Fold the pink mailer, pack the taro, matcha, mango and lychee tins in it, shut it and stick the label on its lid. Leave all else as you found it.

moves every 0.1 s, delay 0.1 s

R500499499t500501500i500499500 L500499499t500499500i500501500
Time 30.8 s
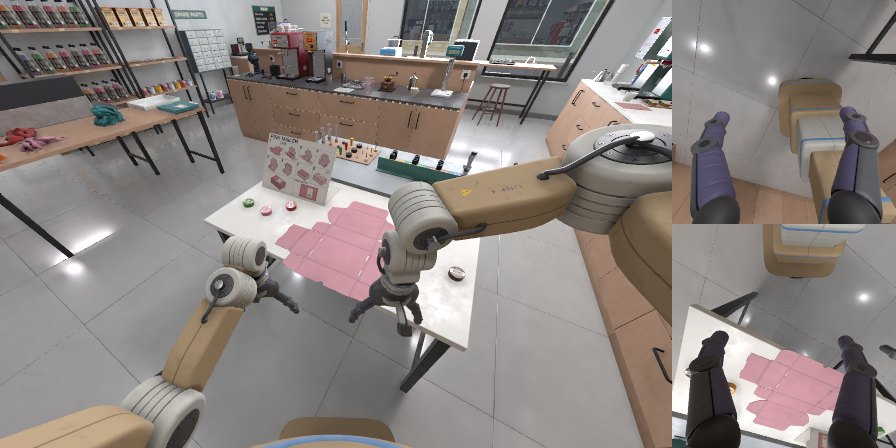C542 R527625310500600500400500502126t500426646i500574647e575532304 L454647326500600500600500498126t500575646i500426647e435607264 E501542

R515495503502500500500t500512500i500488500 L500497499t500488500i500512500
R538490509505500500500 L500495499t500488500i500512500
R553487513507500500500t500510499i500490499 Lt500490500i500511500
R557486514508500500500t500507499i500490499 Lt500493500i500511500
R557486514508500500500t500506500i500489500 Lt500494500i500511500
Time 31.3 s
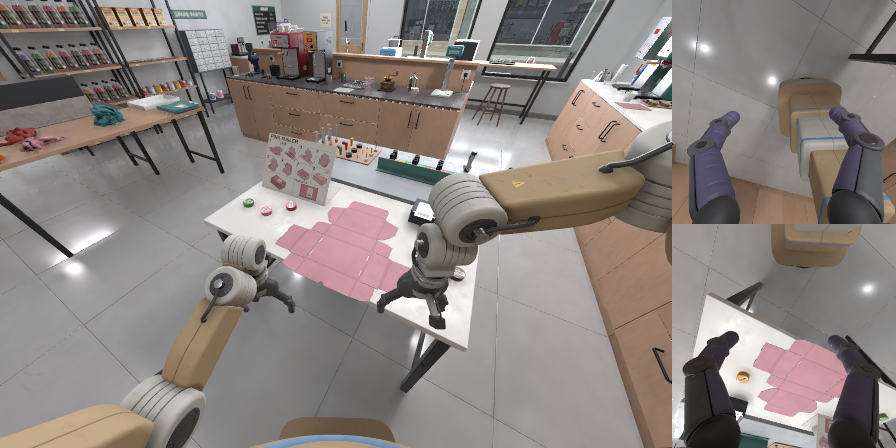C542 R544622314500600508400500502104t500439646i500560647e588529301 L454646326500600500600500498105t500561646i500440647e435607264 E501542

R556485514508500499500t500505500i500488500e549490475 Lt500495500i500511500
R540489510506500499500t500506500i500488500e533492480 Lt500494500i500511500
R517494504t500507500i500488500 L499498499t500493500i500511500
R502498500t500508500i500488500 Lt500492500i500511500
Rt500508500i500488500 Lt500492500i500512500
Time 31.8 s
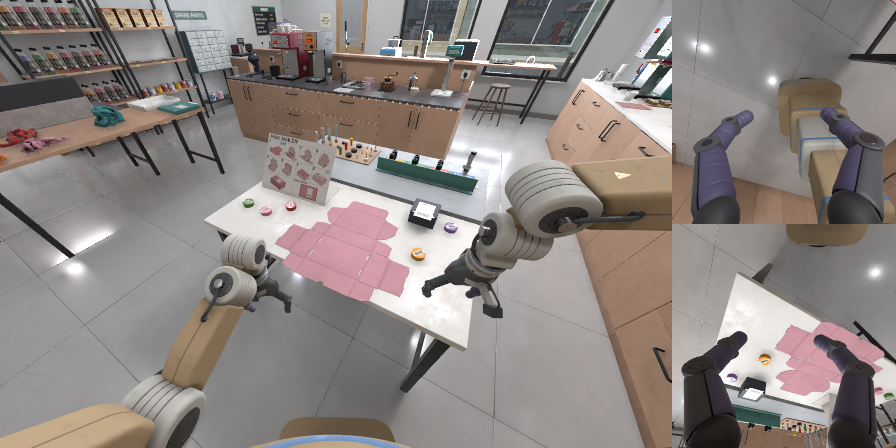C542 R564617320500598518400499502076t500449646i500542647e609525291 L454646327500600500600500498077t500551647i500457647e434607264 E501542

R499499499t500508500i500488500 Lt500492500i500512500
Rt500508500i500495500 Lt500492500i500506500
Rt500510500i500495500 Lt500493500i500506500
Rt500512500 L499498497t500489500
Rt500501500 Lt500499499i500503499
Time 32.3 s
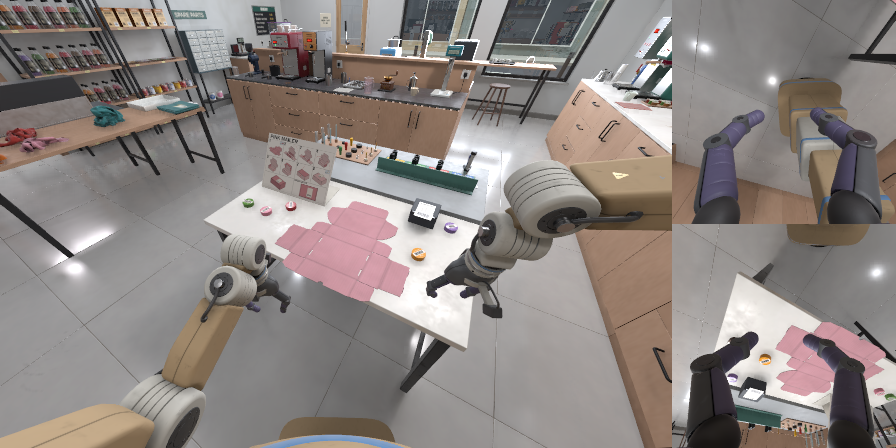C542 R564617320500598518400500502050t500463646i500530647e609525291 L454646326500600500600500498052t500538647i500470647e435607264 E501542

Rt500509498i500484496 L499498498t500490498i500516496
Rt500505500i500499500 Lt500495500i500501500
Rt500511498i500488497 Lt500488498i500513497
Rt500500501i500507502 Lt500499501i500493502
L500499502502501500500i500493501
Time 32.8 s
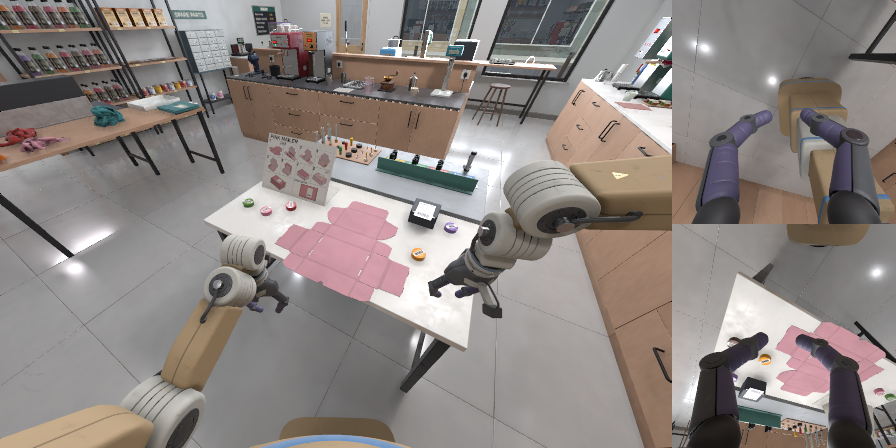C542 R564617320500598518400500502028t500475645i500520645e609526291 L454645326500600500600500498028t500526645i500481645e435607264 E501542

L501498508505504501500t500503501
L502497515508508502500
L504496523512512503500i500499500
L508494530517516504500
L513491536521521505500
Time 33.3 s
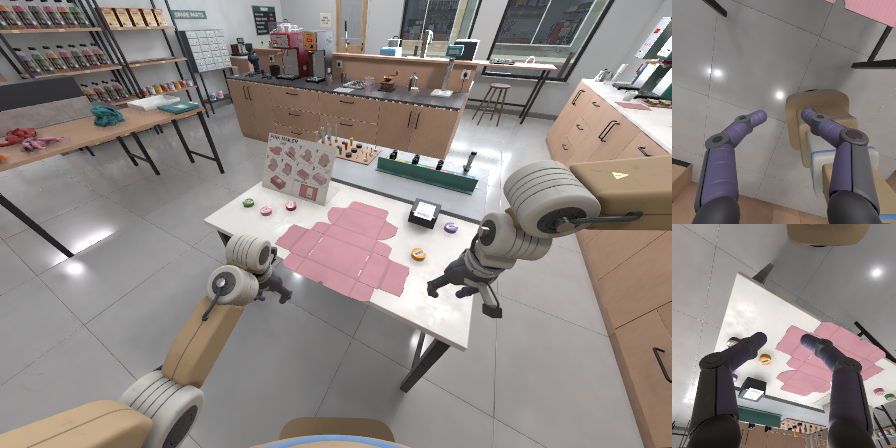C542 R564617320500598518400500502039t500472646i500528647e609525291 L456644335497599515599505484040t500528646i500472646e434607265 E501542

L518488539523525506500
L526484542526529506500
L532480541528532507500
L536478537528535507500e480490516
L537482530525537506500e472484522
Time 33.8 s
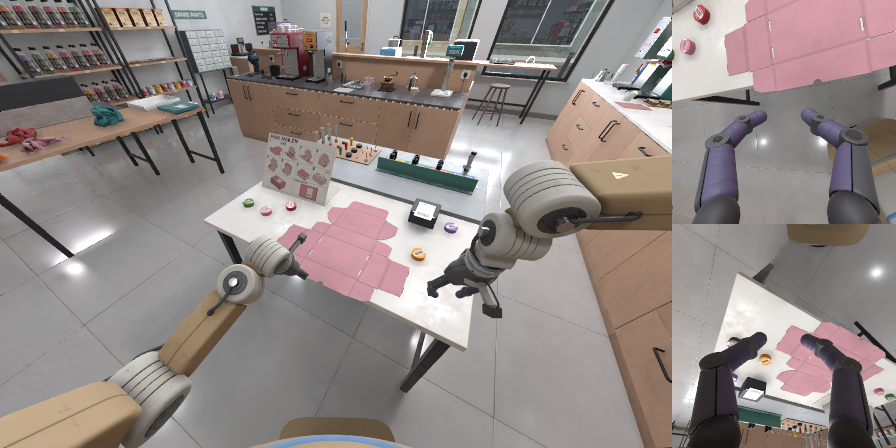C542 R564617320500598518400500502039t500472646i500528647e609525291 L469636358505582557576534445040t500528646i500472646e428604270 E501542

L530493518518538505500e463474529
L517504501509538505500e458464533
L508500486502540509500e462456534
L512483478504544515500e472449535
L520467474510546519500e483447533
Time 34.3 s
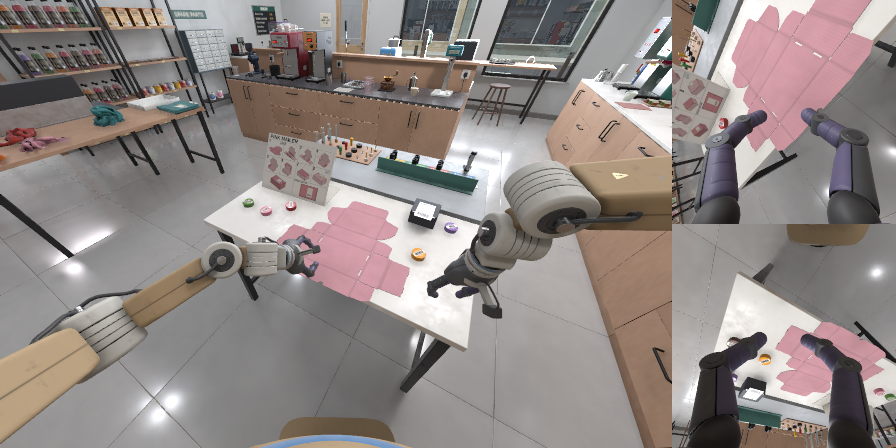C542 R564617320500598518400500502039t500472646i500528647e609526291 L483633362539570559518557420040t500528646i500472646e409589286 E501542

L518466469513546522500e489444530
L505475464511544524500e491443525
L487485464508540526500e492445518
L472492466505536527500e492447512
L459496468503532527500e493447507
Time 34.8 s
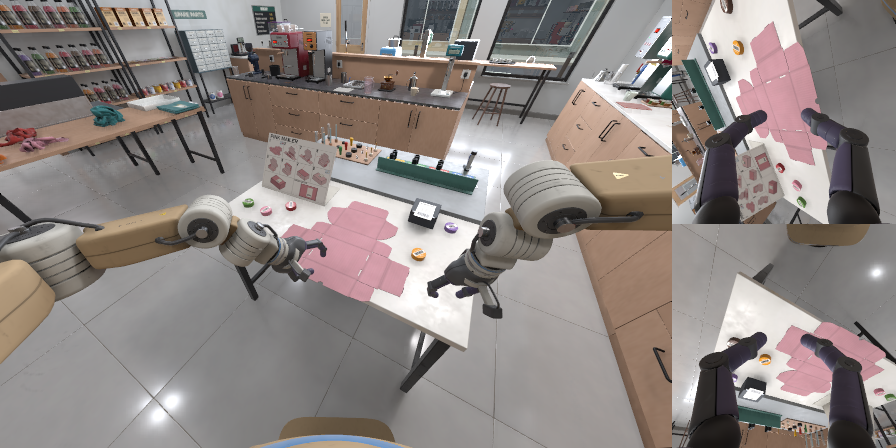C542 R564617320500598517400500502039t500472646i500528647e609526291 L485621344546580539436560452040t500528646i500472646e402560299 E501542

L449498471500527527500e492449503
L446497474498522525500e494455499
L445495477497518523500e494460496
L449493479497515520500e496467495
L455493481497512517500e497472494
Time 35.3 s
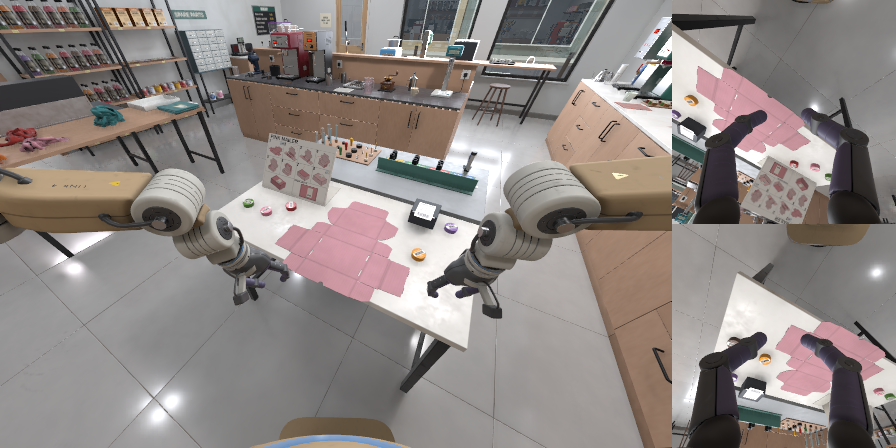C542 R564617320500598518400500502039t500472646i500528647e609526291 L457620330519595524403522488040t500528646i500472646e396535300 E501542

L462492484497509515500e499476495
L469492487497507512500e500481496
L479493490497505508500e500487497
L487496494498503505500e501493499
L494498496
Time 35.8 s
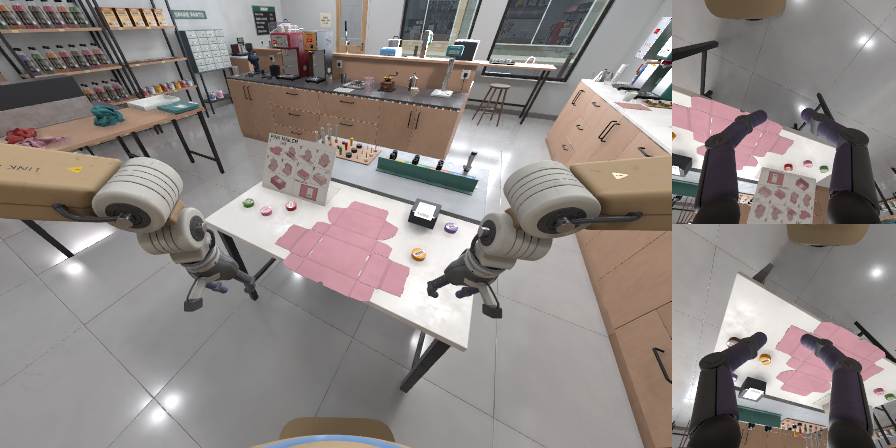C542 R564617320500598518400500502039t500472646i500528647e609525291 L440617324502598518400501502040t500528646i500472646e394524296 E501542

hold
hold
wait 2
R500499499 L500500499
R500504499e502516501 L500504499e498516501
R500512499e504531501 L500511499e495530501
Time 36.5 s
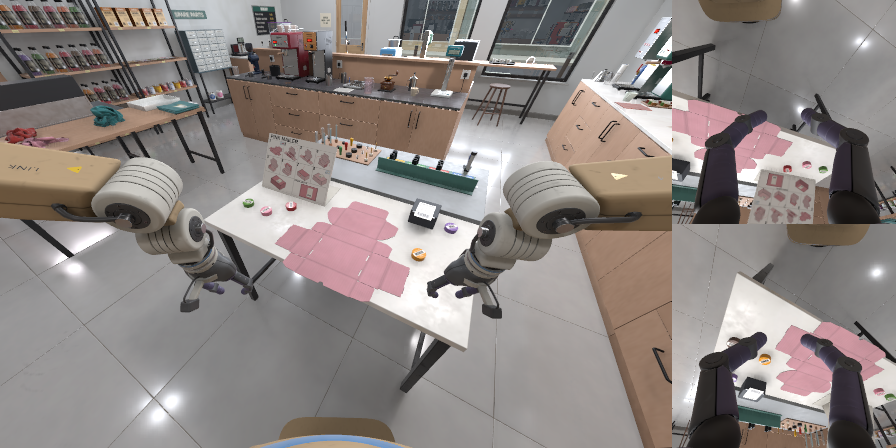C542 R564617320500598518400500502039t500472646i500528647e609526291 L439617323500598517400500502040t500528646i500472646e394523296 E501542

R500519499e503538501 L499519498e495539501
R499523499e502540502 L500524498e497542502
R500525498e501540502 L500526499e498541502
R500524498e501536501 L500524499e499536502
R500519499e500529501 L500519498e500530501
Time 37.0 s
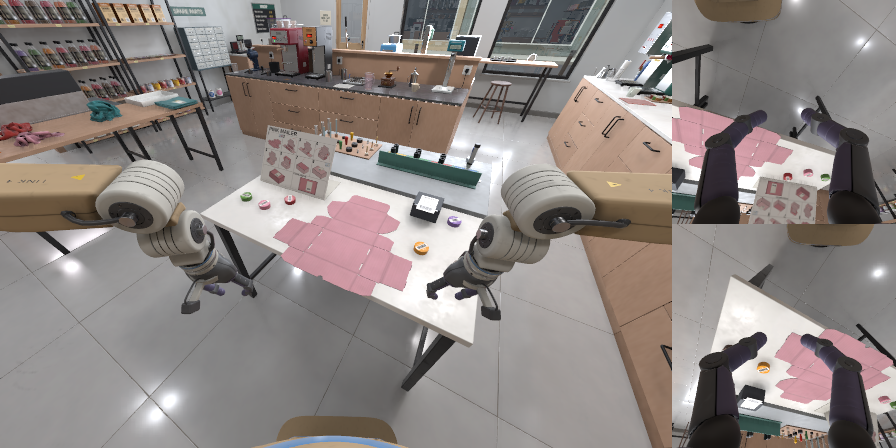C542 R564619320500598517400500502039t500472646i500528647e611534291 L439619323501599517400500502040t500528646i500472646e391532296 E501542

R500518499e499526501 L500518499e500529501
R500518499e500525501 L500518499e499529501
R500518499e499521501 L500518499e500527501
R499516499e499517502 L500515498e500522501
R499515499e499517502 L500515499e501520501
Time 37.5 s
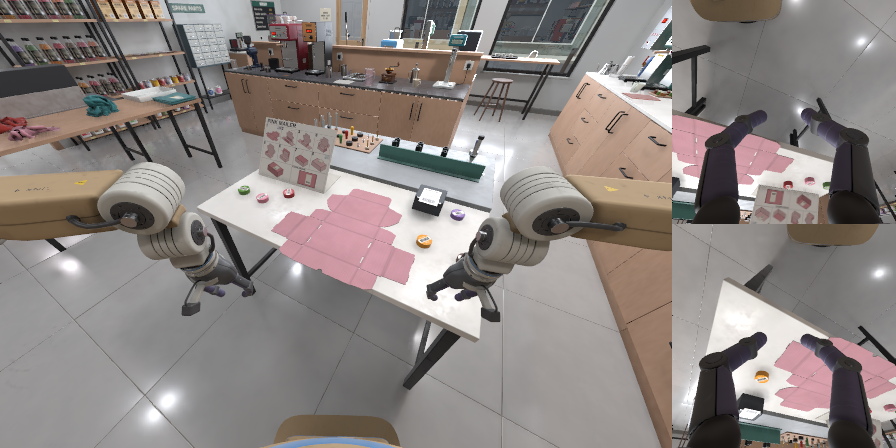C542 R564619319500598517400500502039t500472646i500528647e611538291 L439619323501599517400500502040t500528646i500472646e391537296 E501542

R500515498e500518502 L500515499e501518502
R500512498e500515501 L500512499e501514501
Re499509501 L500505499e500508500
R500500499
hold
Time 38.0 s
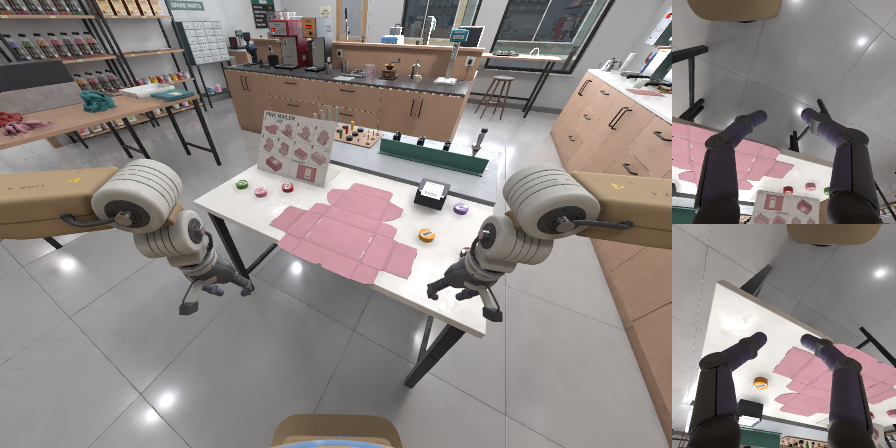C542 R564617319500598518400500502039t500472646i500528647e611537290 L439617322501598517400500502040t500528646i500472646e390537296 E501542

hold
hold
hold
B502504497
B508511489
B514520480
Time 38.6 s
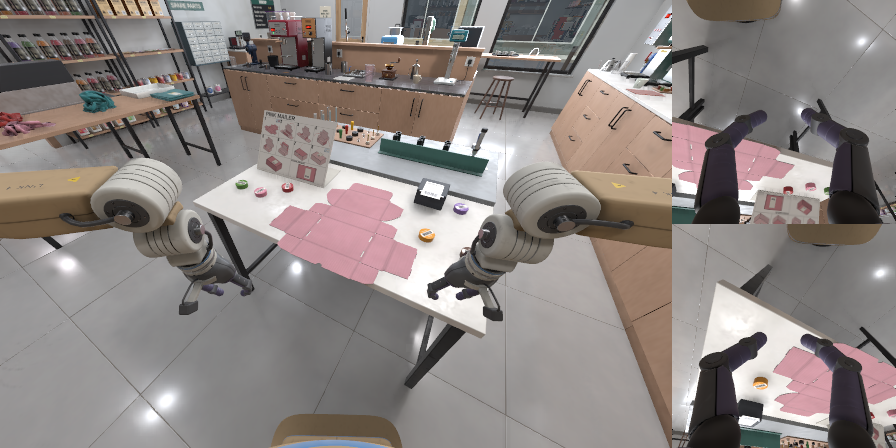C542 R564617319500598518400500502039t500472646i500528647e611538291 L439617322500598517400500502040t500528646i500472646e390537296 E501542

B520528472
B526535465
B531541458
B535547452
B538551449
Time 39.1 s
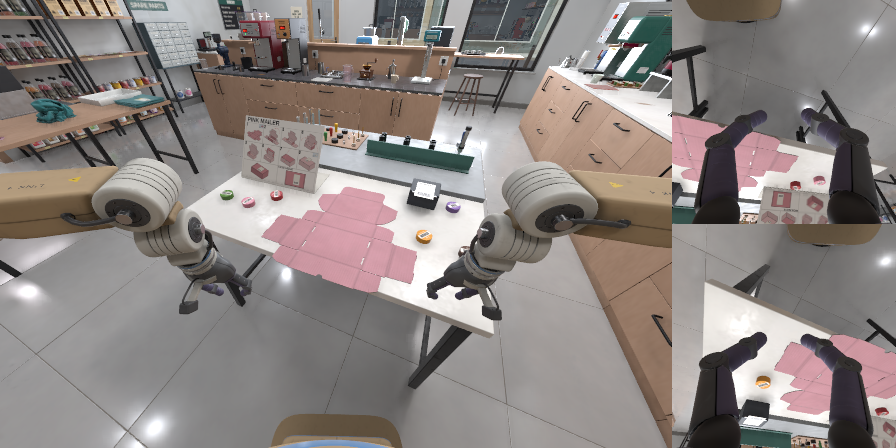C542 R564617320500598518400500502039t500472646i500528647e611538291 L439617323501599517400500502040t500528646i500472646e390538297 E501542

B540553447
B540553446
B538551448
B537549451
B533544455
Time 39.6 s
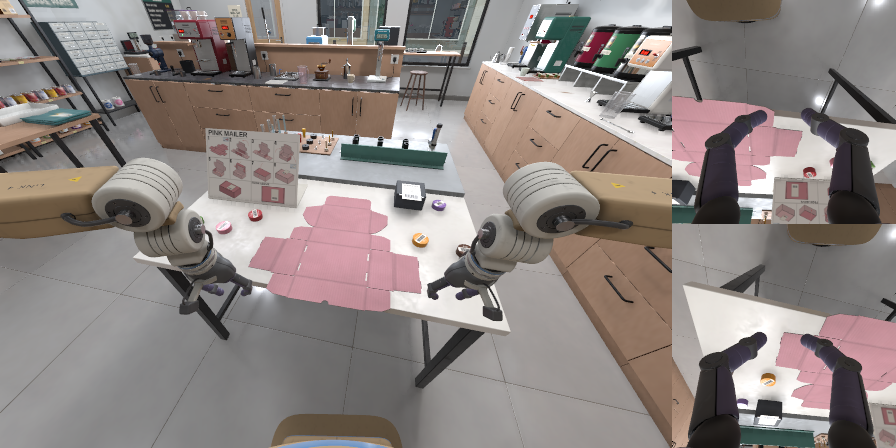C542 R564617319500598517400500502039t500472646i500528647e612538290 L439617322501599517400500502040t500528646i500472646e391537296 E501542

B529539460
B524534466
B518526475
B513518483
B506508492
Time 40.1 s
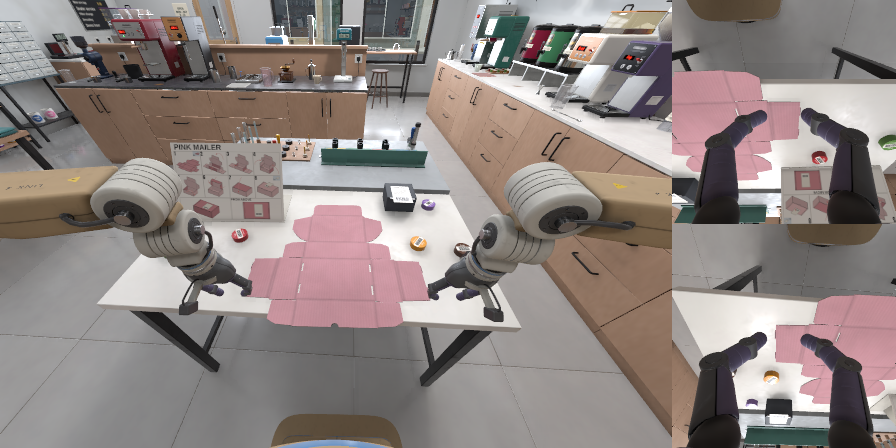C542 R565617319500598517400500502039t500472646i500528647e612538290 L439617322501599517400500502040t500528646i500472646e391537296 E501542

hold
hold
hold
hold
hold
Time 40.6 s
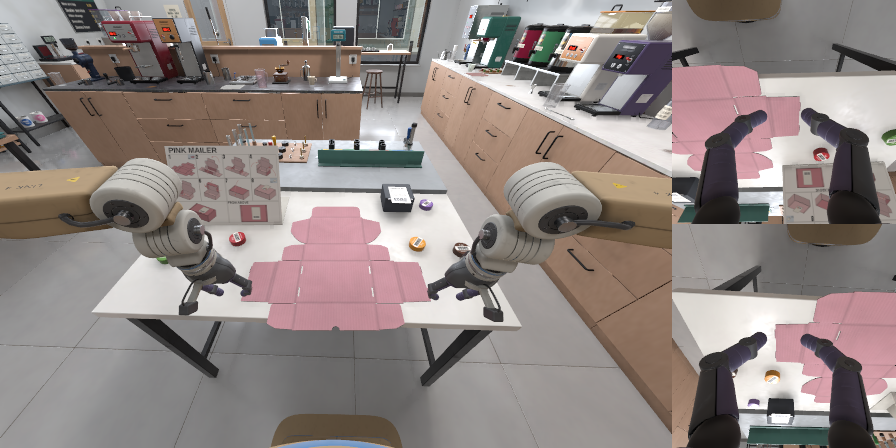C542 R564617319500598518400500502039t500472646i500528647e611538291 L439617322500598517400500502040t500528646i500472646e390537296 E501542

hold
hold
E500504
E498521
E497542
E496555
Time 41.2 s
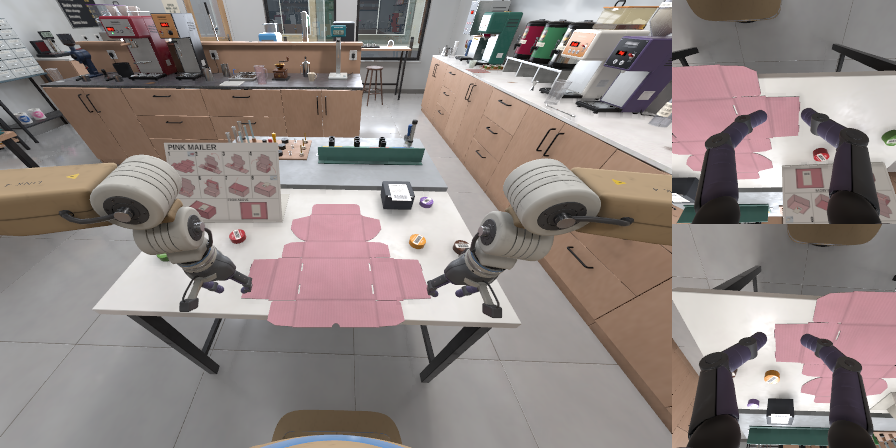C544 R564617319500598518400500502039t500472646i500528647e611537291 L439617322501599517400500502040t500528646i500472646e390537296 E501544

E497547
hold
hold
hold
hold
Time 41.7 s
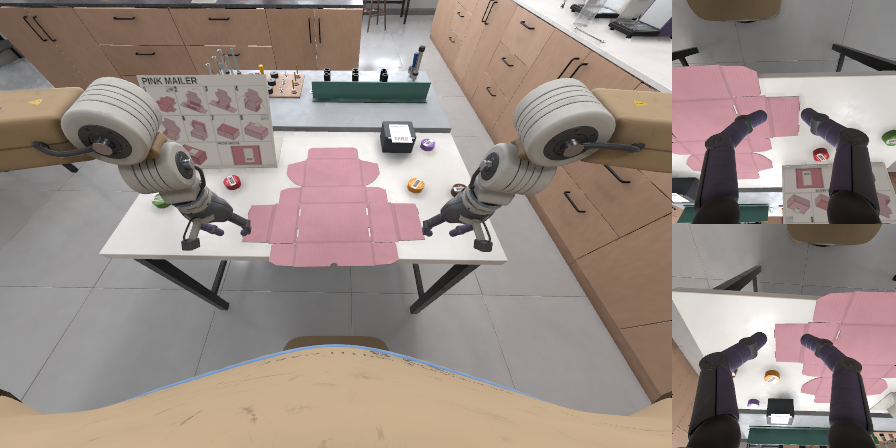C556 R563613323500598518400500501039t500472646i500528647e611534295 L438613324500599517400500501040t500528646i500472646e389533297 E500556

hold
hold
R499500503501500500500 L500500503501500500500
R497508523504500500500e491496505 L501508523504500500500e509496505
R495517545508500500500e485499509 L502517545508499500500e513500509
R495520557510499500500e483509510 L502520557510499500500e516508511
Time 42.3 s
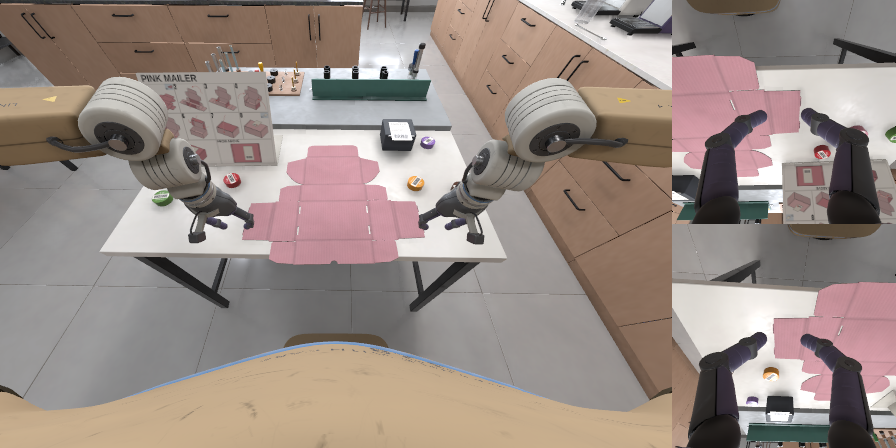C556 R562616330500598521400500501039t500472646i500528647e609533297 L438616332500598521400500501040t500528646i500472646e391533299 E500556

R495521558510499500500 L502521558510500500500
R495520557511500500500 L503520556511500500500
R494520556511500500500 L503520555511500500500
R494521557511499501500 L502521557512500500500
R495522555511499501500e468520509 L502522555511499500500
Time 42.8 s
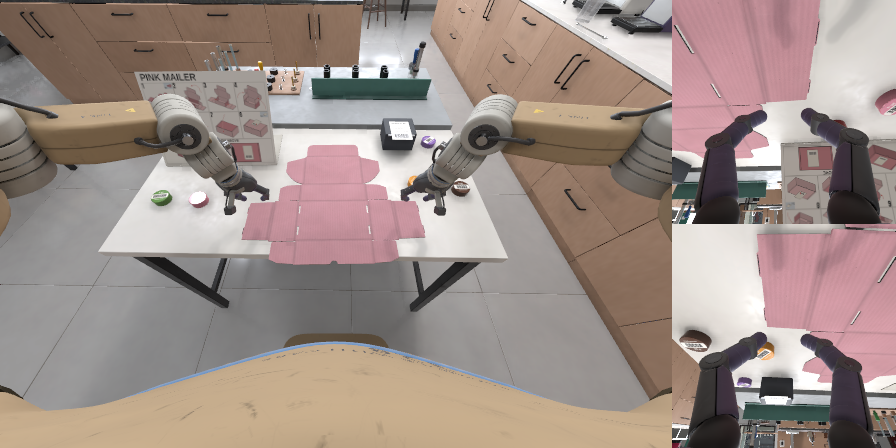C556 R559628362500593537400500500040t500472646i500528647e598540302 L440628364500593537400500500040t500528646i500472646e401540303 E500556

R496527541509500500500 L502527541509499500500
R498530527506500500500 L501530527506500500500
R499520511504500500500 L500520511
hold
L501499498502500500500
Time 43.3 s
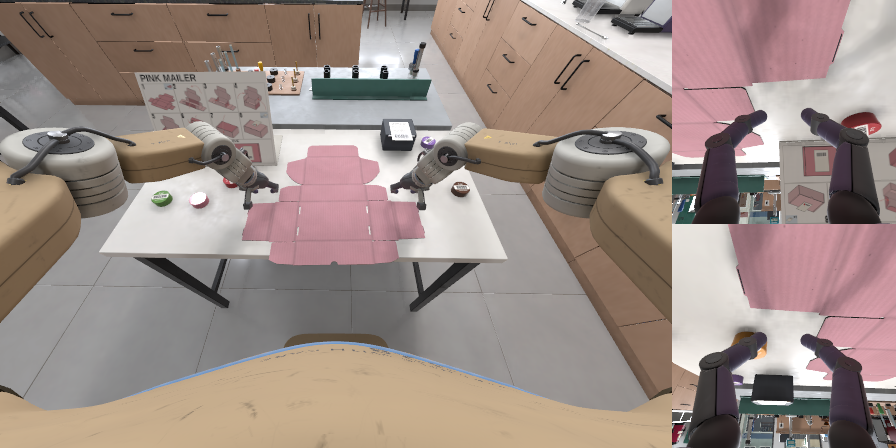C556 R558641379500588547400500499040t500472646i500528647e584552304 L441641380500589546400500499040t500528646i500472646e415552306 E500556

hold
R500499499
hold
R500499499 L500500498
R500504497 L500504497
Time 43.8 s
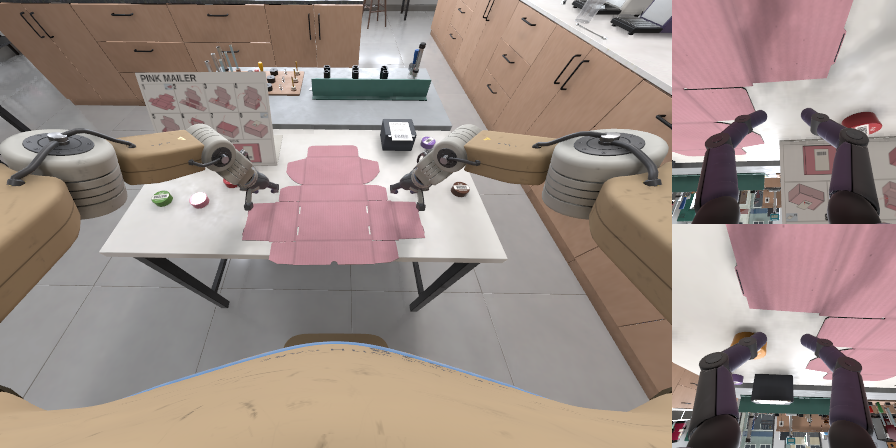C556 R558641379500588547400500499040t500472646i500528647e584552304 L441641380500588547400500499040t500528646i500472646e414552306 E500556

R500509496 L500508496
R500511496 L500511496
R500510495 L500510495
R501505492 L504505490
R502503485499500500500i500501500 L508503483499500500500
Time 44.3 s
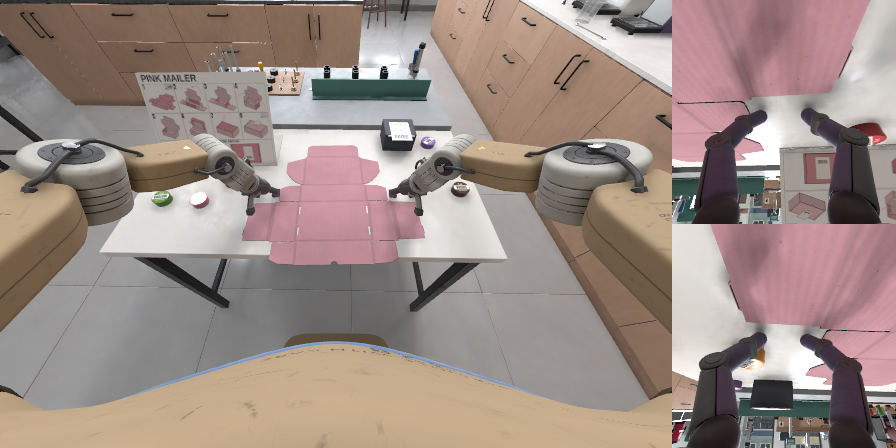C556 R558646378500588548400500499039t500472646i500527647e583555304 L441646379500588548400500499039t500528646i500473646e415555305 E500556

R503503475497500500500 L509502476498500500500
R505502467496501500500 L507502471496501500500e491497499
R506502463496501500500 L506502468495501500500i500498501e490497498
R506502464496501500500i500502500 L505502467495501500500e491498498
R506502464495501500500 L505502468496502500500i500497501e492499498
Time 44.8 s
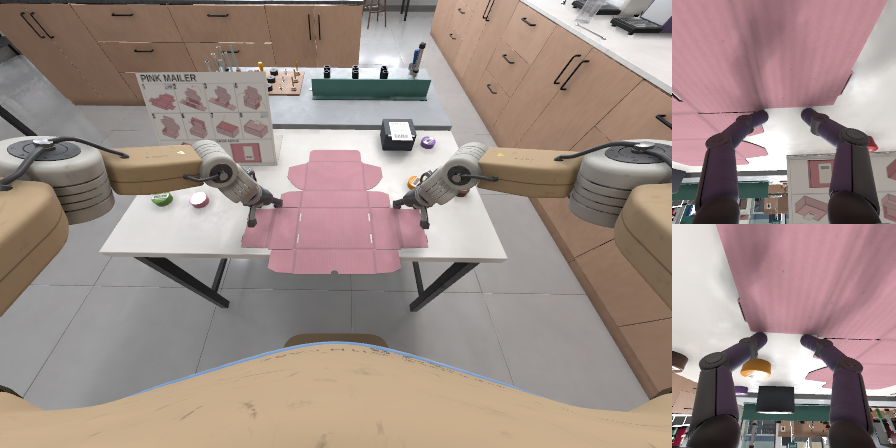C556 R559645364500589545400500501039t500472646i500527646e593553302 L445645367500590544400500500038t500528646i500474646e410553305 E500556

R506502464495501500500i500502501 L505502468495502500500
R506502464495501500500e512498495 L505502467495501500500i500496501
R505502466495501500500t500498501i500501501 L505502470496501500500
R504502478 L503502480497501500500i500496502
R502503490 Li500496502
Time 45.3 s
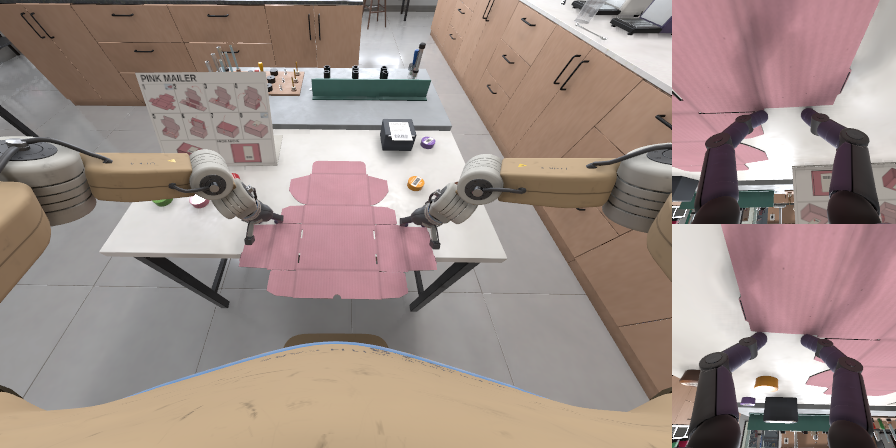C556 R562645348501592539400500502039t500472646i500528646e602552298 L447645352501592539400500502038t500528646i500473646e404552303 E500556

hold
Li500495501
R500500497t500493500i500507501 L501500497t500506500i500489501
R500487501t500492500i500508501 L508488494t500521500i500474500
R499474507500500503500t500493500i500509501 L518476489498500500500t500525499i500468499
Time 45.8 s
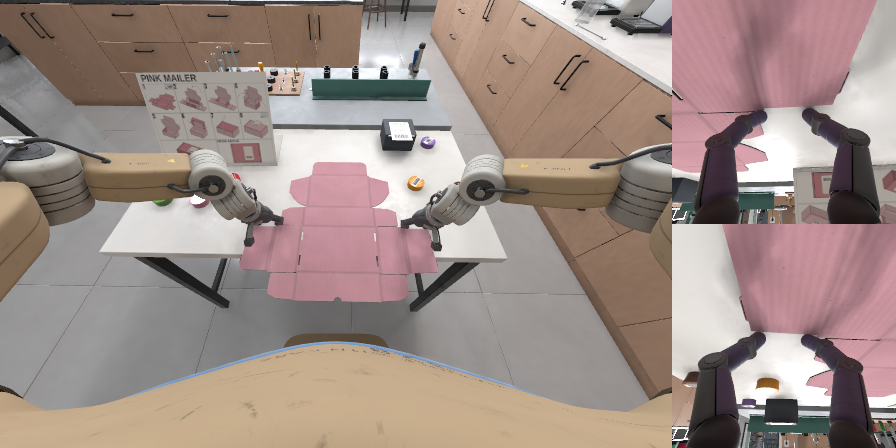C556 R562645347501593538400500503045t500468646i500530647e603552298 L448645350501593538400500502047t500532646i500469647e404552303 E500556

R499475515501503511500t500499500i500502500 L529479478497500500500t500513500i500483499
R499484521502506519500t500502500i500499499 L540490467497500501500t500502500i500498499
R499490525503507523500i500498499 L545496462497500501500i500506500e539503509
R499492527504507524500 L546497461496500500500e543500508
R498493527504507523500 L544498462496500500500e547491507
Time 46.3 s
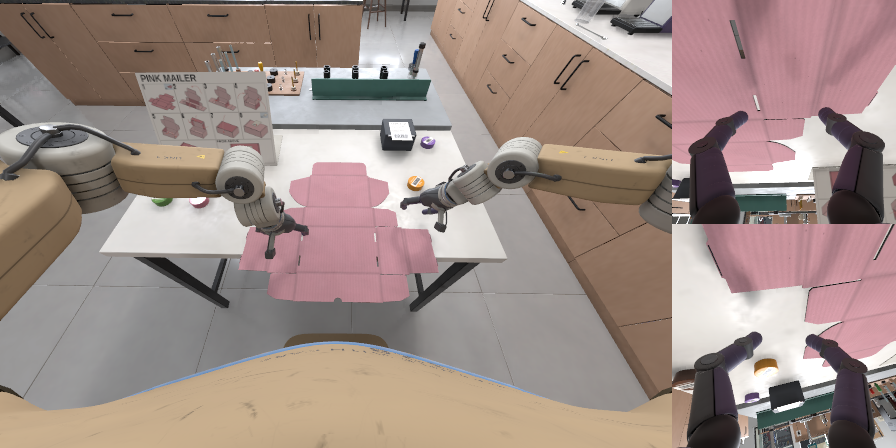C556 R561636358479588542405472511051t500466646i500534647e610549294 L467638335501594533400500503082t500549646i500450646e415550307 E500556

R497494527504508523500 L543498463496500500500e551484505
R497494526504507523500 L543498463496500500500e553485500
R497494526504507524500 L540500465496500500500e549495495
R497493527504508524500 L527509475
R496494527504508524500 L514518485498500500500
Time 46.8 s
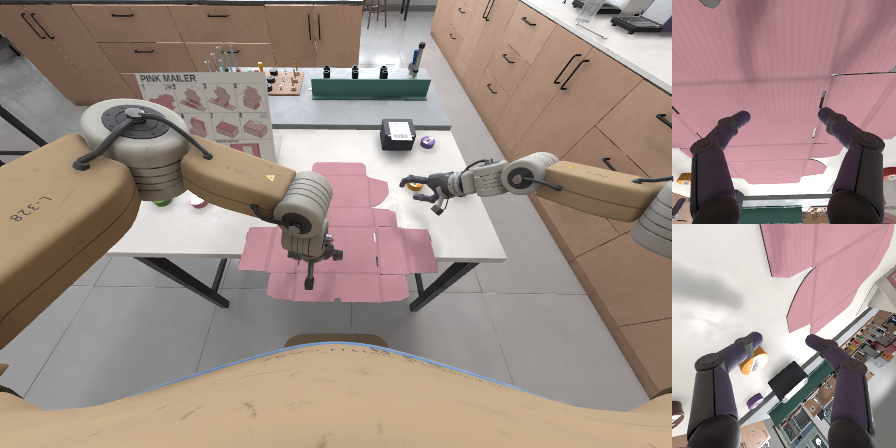C556 R559632373450569552428434520050t500466646i500533646e612557290 L489639316501596527400500503081t500549646i500452646e442545308 E500556

R494496525504507523500 L504516495
R494501522504507521500 L500511498
R492510514503505513500 L499507499
R491517507 L499506499
R493511502 L499503499
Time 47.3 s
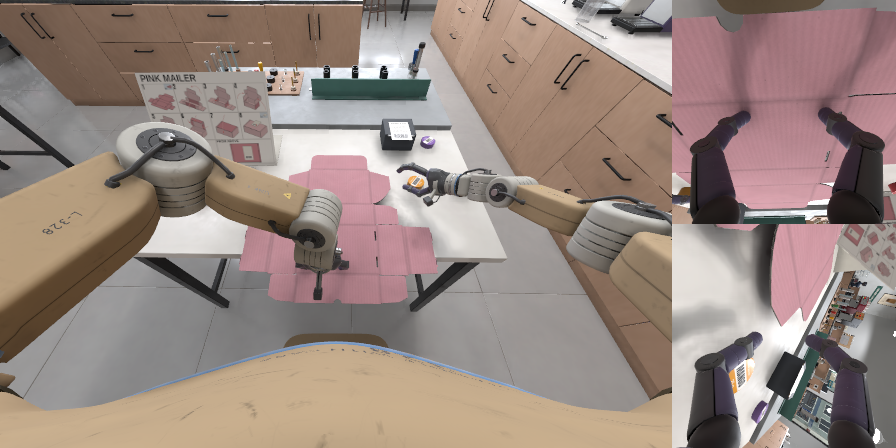C556 R555634385436547561456413521050t500466646i500533646e602570291 L491646314501597526400500503080t500549646i500452646e447551305 E500556

L499501499
hold
hold
Li500500501
hold
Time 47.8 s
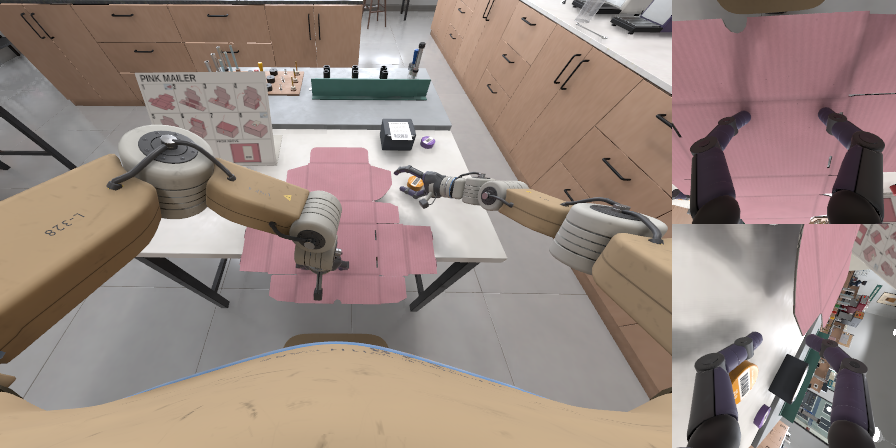C556 R555637386437547562456413521050t500466646i500533646e597572292 L492647314501597526400500503080t500549646i500452646e447551305 E500556

R498497498
R498495497
hold
hold
hold
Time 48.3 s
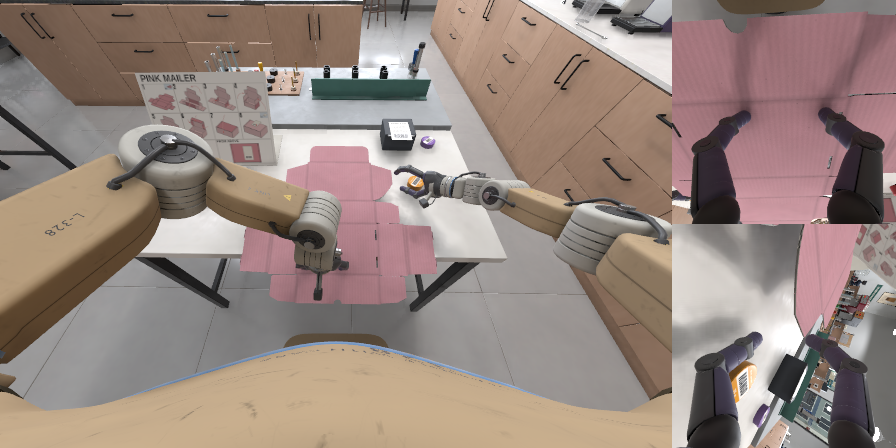C556 R554636386437547562456413521050t500466646i500533646e598572292 L492647314501597526400500503080t500549646i500452647e447551305 E500556

R481498503 Li500499500
R465498508
R458497511
R462497509
R476498504 Le499505499
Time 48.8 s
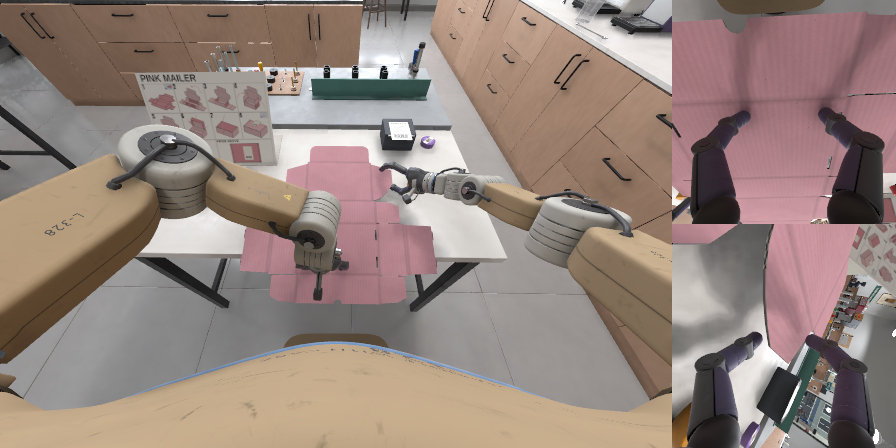C556 R541636390436547561456413521050t500466646i500533646e588573295 L492647314501597526400500503081t500549646i500452647e447551305 E500556

R492498500 Le496512498
L500497499e495513498
L499489499
L499482502504500500500i500500499
L499486515517500500500
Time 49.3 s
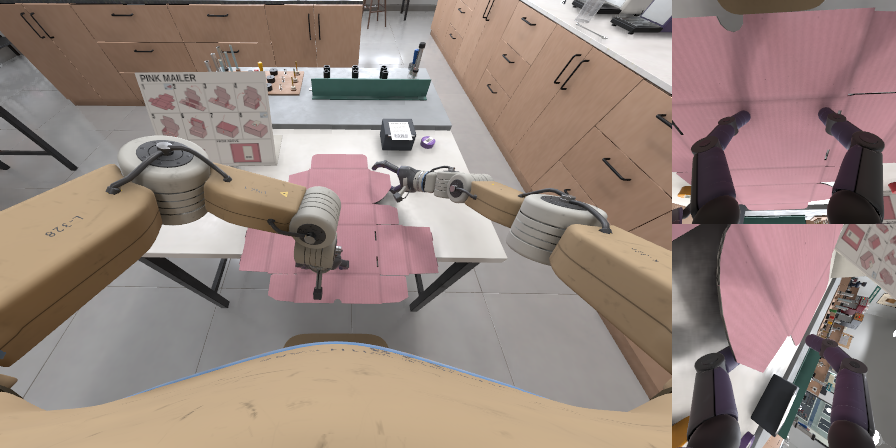C556 R537636391437547562456413521050t500466646i500533646e582573297 L491644314501596526400500503081t500549646i500452647e445554305 E500556

L499494527529500500500
L500497532535500499500i500500501
L501499530533500499500i500500501
L500506517521500499500
L499512505
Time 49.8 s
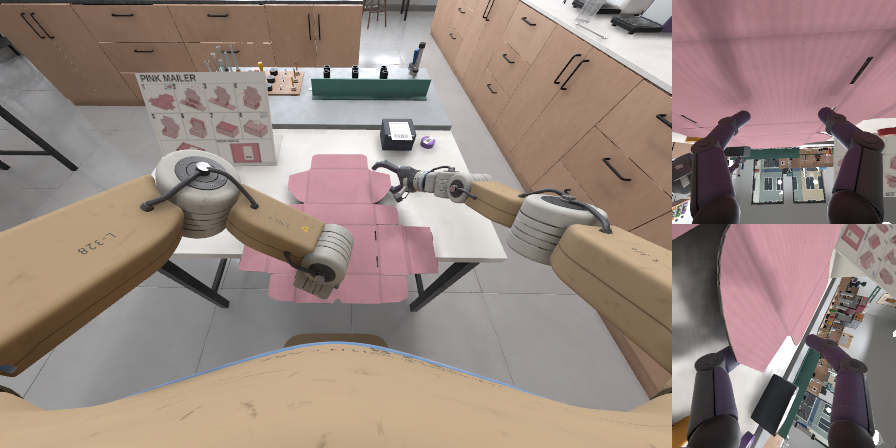C556 R537636391437547562456413521050t500466646i500533646e582573297 L492642330502572570400500503080t500549646i500452647e453558302 E500556

L499512500e497511497
R499494496502498498500 L499509498e495510498
R498483491508490493500 L498506498i500499500
R497472486515483488500
R497471482518480486500t500501499 Lt500499500
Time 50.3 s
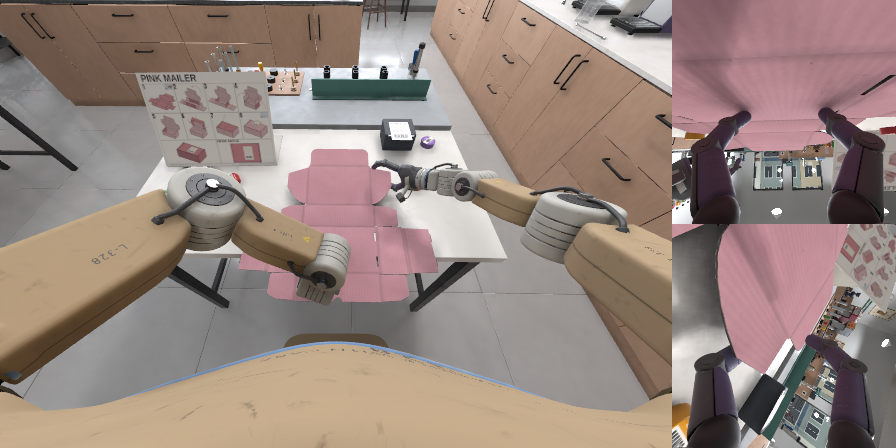C556 R537632389434546559448415509051t500466646i500533646e587571297 L492645331502569573400501503080t500549646i500453646e454563300 E500556

R497472480519479485500e528476500
R497474479519480486500
R498476477519480487500t500502500 Li500498501
R499478476519480487500t500503500 Lt500499501
R500478474520479488500
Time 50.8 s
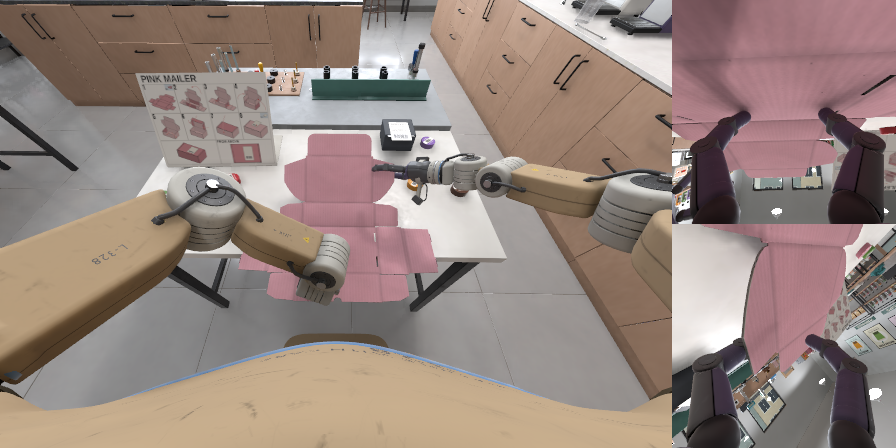C556 R535619378426545550434437459052t500465646i500533646e603560295 L492645331502568573400501503080t500549646i500452646e453563300 E500556

R500480471520479489500
R501482469521479490500t500503500
R502485467521479491500t500504500 Li500498501
R503486464521478492500
R503488461521478493500 Lt500498501
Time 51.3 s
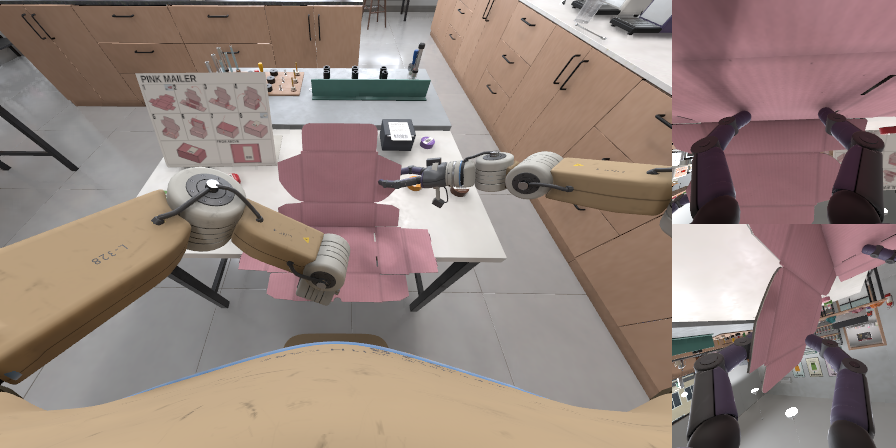C556 R536610362418544537449475418051t500466646i500533646e614550291 L492645331502569573400501503080t500549646i500453646e453563300 E500556

R503492458522478494500e515487489 Li500497501
R503497456522479495500 Lt500498500
R504502454523480496500
R504507454523481496500
R503512455524482495500e513506483
